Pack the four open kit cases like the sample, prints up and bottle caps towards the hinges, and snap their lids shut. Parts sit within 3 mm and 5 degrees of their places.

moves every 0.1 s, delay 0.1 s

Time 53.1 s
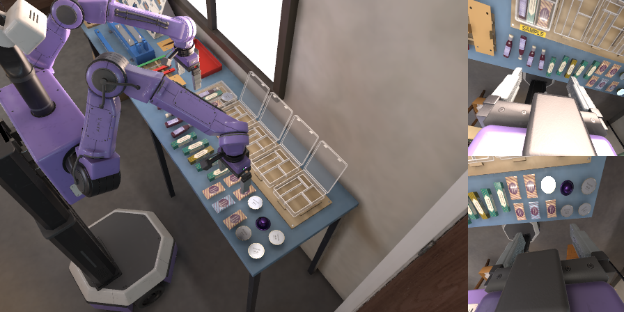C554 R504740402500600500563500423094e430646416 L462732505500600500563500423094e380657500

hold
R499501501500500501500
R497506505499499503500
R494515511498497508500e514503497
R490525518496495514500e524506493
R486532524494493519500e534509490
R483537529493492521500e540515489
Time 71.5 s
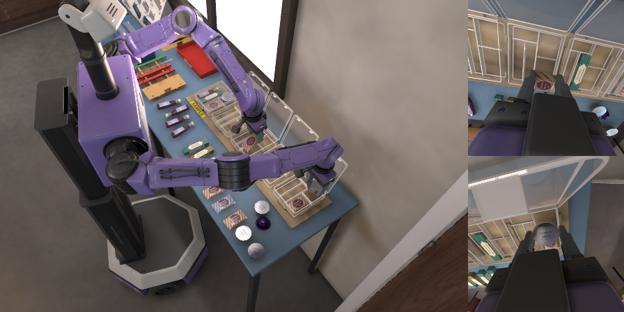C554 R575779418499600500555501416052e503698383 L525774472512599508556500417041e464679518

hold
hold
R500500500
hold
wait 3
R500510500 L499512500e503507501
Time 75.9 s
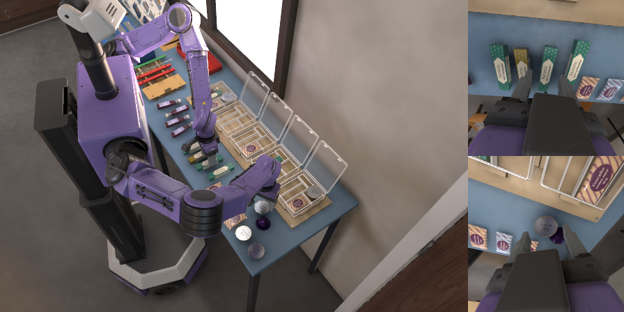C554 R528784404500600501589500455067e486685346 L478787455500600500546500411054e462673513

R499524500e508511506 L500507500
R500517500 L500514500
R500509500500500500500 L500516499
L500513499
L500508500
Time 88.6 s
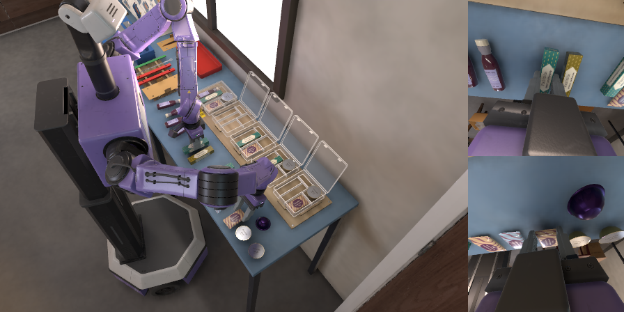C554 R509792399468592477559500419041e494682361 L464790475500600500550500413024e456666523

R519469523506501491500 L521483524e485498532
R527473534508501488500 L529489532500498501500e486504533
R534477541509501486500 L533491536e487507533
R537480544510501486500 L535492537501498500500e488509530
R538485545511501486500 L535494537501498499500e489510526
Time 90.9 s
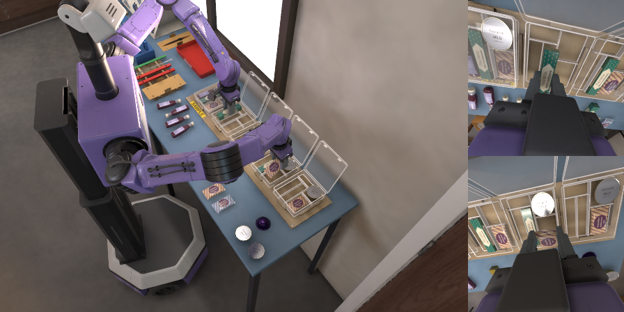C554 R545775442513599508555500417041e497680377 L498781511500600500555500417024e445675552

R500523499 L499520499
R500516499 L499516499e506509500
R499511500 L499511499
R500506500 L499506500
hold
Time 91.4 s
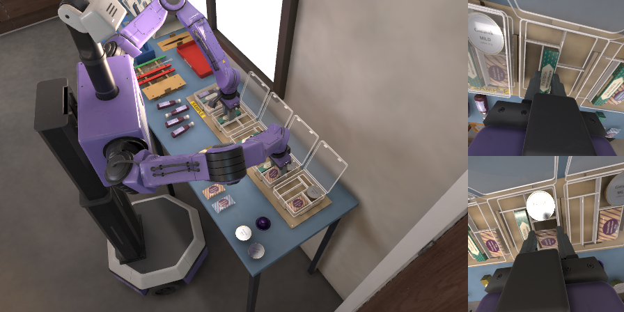C554 R545785441513599509555500417041e499684379 L497790511500600501556501417024e449679551

hold
R500500500
hold
R500500500500500500513 L500500500500500500510
hold
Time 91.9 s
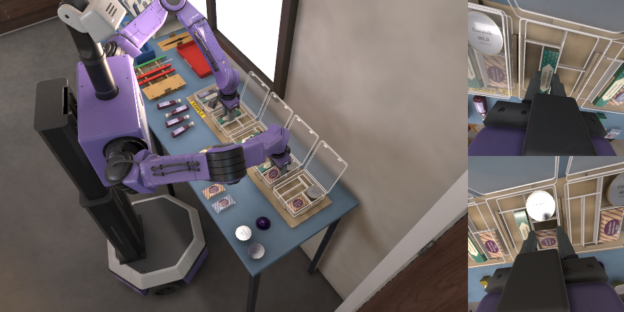C554 R545786442513599509555500417041e499684379 L497791511500600501556501417025e449679551

hold
hold
R500499500 L500498499
R500492500 L500486500
R497486500 L497474500
R483487501499501501500e495489495 L486476501499501502500
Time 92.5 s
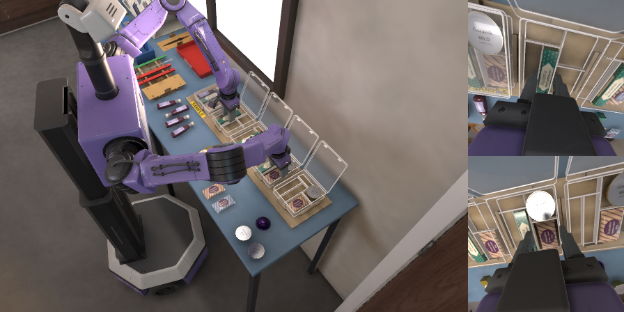C554 R545785442513599509555500417054e499684379 L497789511500600501556501417034e449678551

R465494502498501503500 L472487503497502504500e480494515
R448499503497501504500 L459497505496503507500e477500521
R439501503497502505500 L451500507495503508500e474502523
R434502504497502505500 L447501507495503509500e472502522
R433504503497502505500 L445502506495503509500e471503521
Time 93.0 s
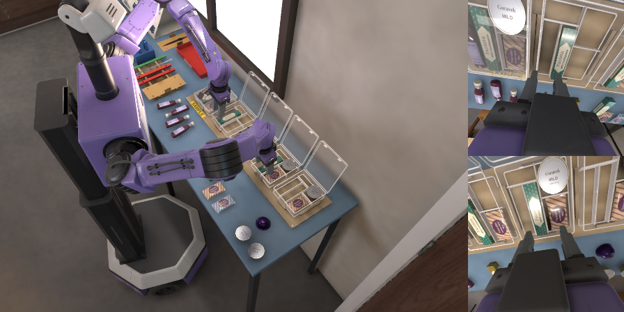C554 R529782443509599506554500416054e496676378 L484783513493600496553500415034e439675558

R433506503497502506500 L446503505495503509500e471505520
R435507503497501506500 L447504505495503509500e471507519
R442509503497501505500 L454506505496503507500e474508516
R452510502 L462507505497502505500e479507512
R468508501499501502500 L475506504499501503500e487505508
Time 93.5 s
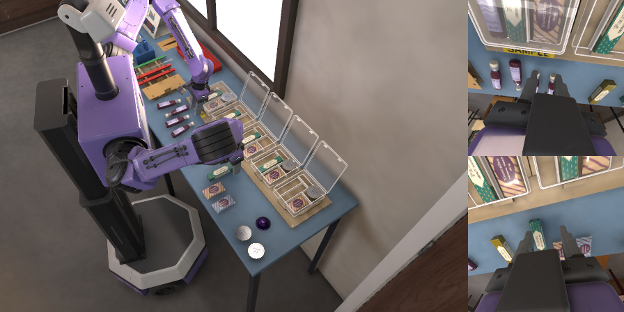C554 R499785444502600501552500414054e492669385 L460784515480597489549500413034e425677567

R482506500 L486504502
R493503500500500501500 L494503500
hold
hold
hold
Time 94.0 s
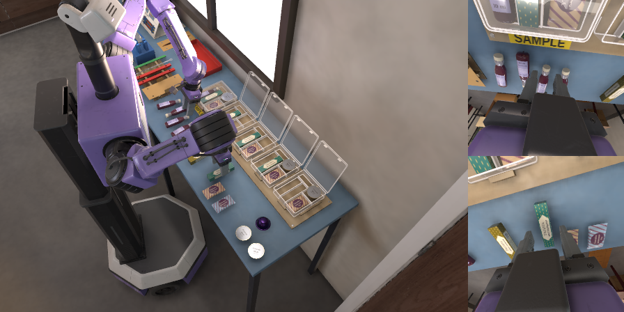C554 R490787444500600500551500414054e491668390 L453786516478597488548500412034e421679569

R500508501500499500486 L500513500
R500516500 L500525500499501501500
R500518500 L500527500
R501514500 L501518501
R500508501 L501508500
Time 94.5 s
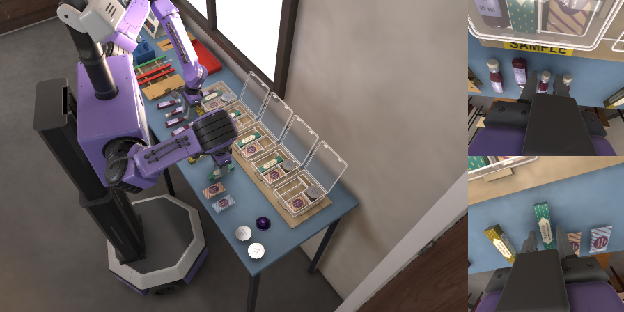C554 R490791444500600500552500414040e493670393 L453793516476596488548500412034e426682569

hold
hold
L500500500
hold
R500500500500500500480 L500500500500500500477
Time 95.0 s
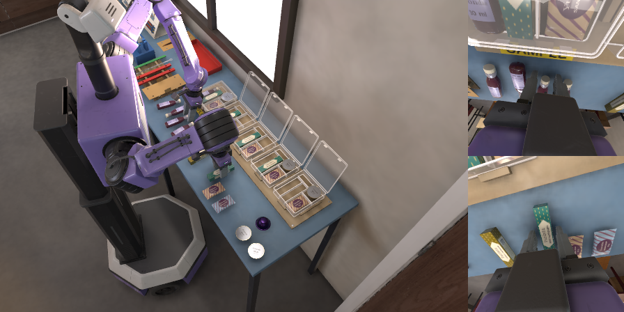C554 R490793445500600500552500414040e493671395 L453795516477596487548500412034e428683568

hold
hold
hold
R500497500500500500495 L500497500e496501502
R500483500 L500484500500500500494e486494504
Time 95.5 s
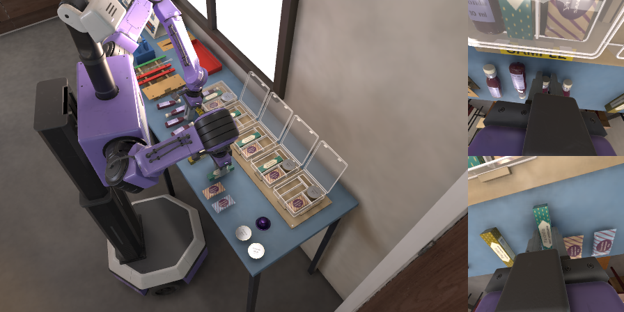C554 R490794445500600500552500414024e493671395 L453795516477596488548500412016e428683568

R501470499 L502469499e481488502
R509470496 L511466493501499499500
R519481492 L523473485502499498500
R530490489499499501500 L538480478502499497500
R538494487e504509476 L548484474502499497500
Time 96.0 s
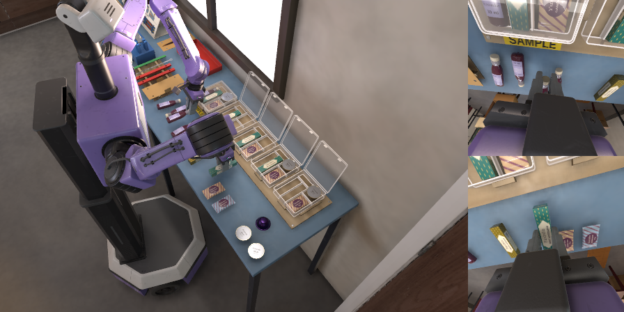C554 R494783443500600500552500415024e491667387 L458784513479597489549501413016e425677567

R540494486e504509476 L553485471502499496500
R539495486e504510478 L552487470502499496500
R538495486500499499500e504510482 L552489469502498495500
R539496486e504511484 L553491469502498495500
R540496486e503511487 L554493469502498495500
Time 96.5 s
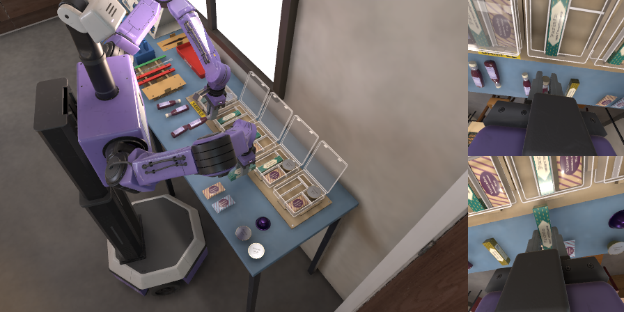C554 R512781437500600500553500415024e493671376 L482778500485599493550502414016e442673553

R540497486e503511489 L554494469502499495500
R539497486e504512491 L554495470502499495500
R539497486500499500500 L554495470502498495500
R539498486 L554497470502498495500
R540499486 L554498470502498495500e525519462
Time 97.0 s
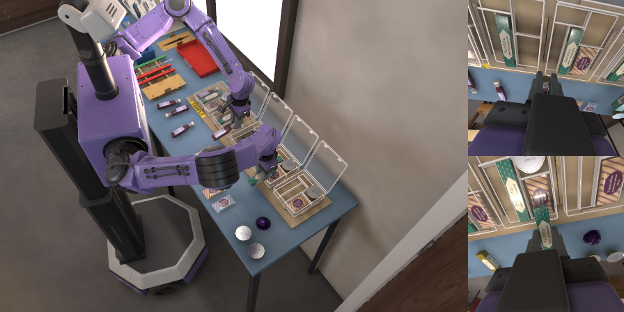C554 R531779430499600500554501416024e494677371 L507775486491600496552501415016e457676537

R540500486500499499500 L555499470502499495500e524523461
R540500486 L555499470502498495500e522527459
R539500487 L555501470502498495500
R538502487 L553502471502498495500
R532503489 L545503476
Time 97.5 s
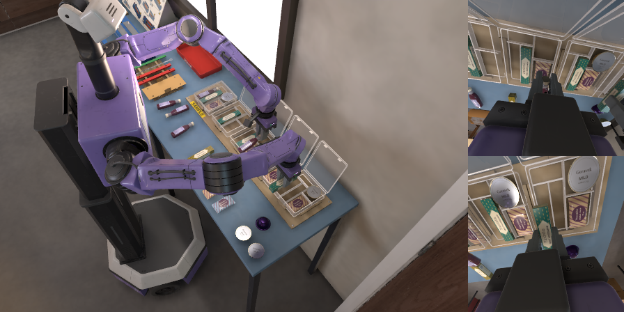C554 R549780424499600500555500416024e497683371 L532775471497600499555501416016e468687517

R524503492 L534503482501500496500
R514502495 L520503490
R507500498 L510502496
L504501500
hold
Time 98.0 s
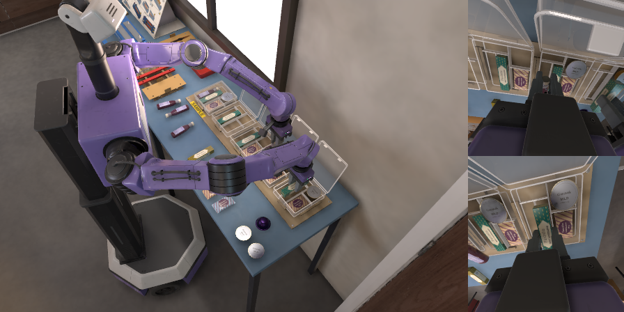C554 R558781421500600500555500416024e500688373 L544776464501600500555500416016e471699501

R500500500500499500500
hold
hold
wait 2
R500508500 L501508500
R500517500499501500500e503511502 L502517501500499500500
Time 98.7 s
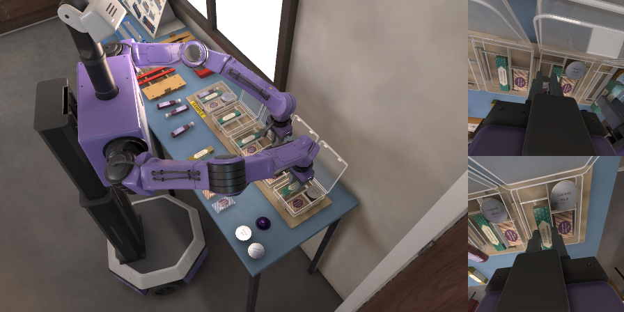C554 R558781421500600500556500417024e500688373 L544776464501600500555500417016e471700501

R500522500 L501523500
R499521500 L500521500
R499516500 L499516500500500500500
R498511499 L499511500
R499505500
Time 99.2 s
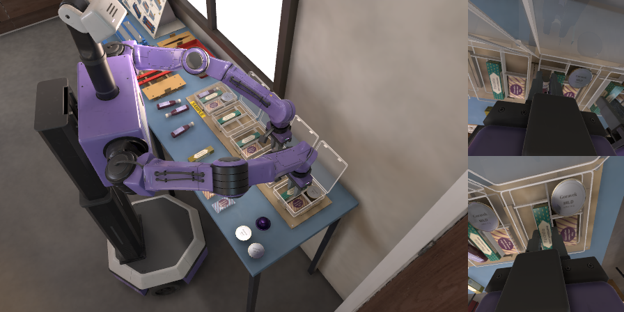C554 R558790420500600499555500416024e501693375 L544785465500600500556500417016e471706499

L500502500
R500501500
hold
hold
R500499500500500500510 L500501500500500500524
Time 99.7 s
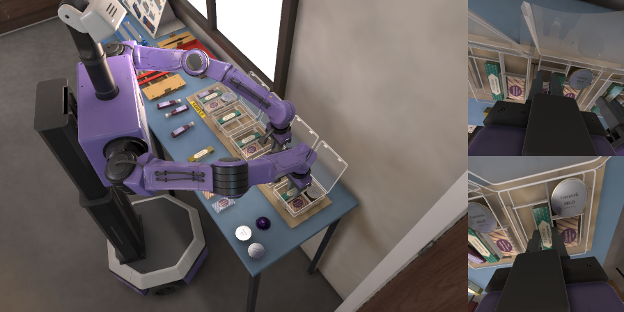C554 R558791420500600499555499416024e501694375 L544786465500600500556500417016e471707499

hold
L500500500
hold
R500498500 L500498500
R500486500 L500492500
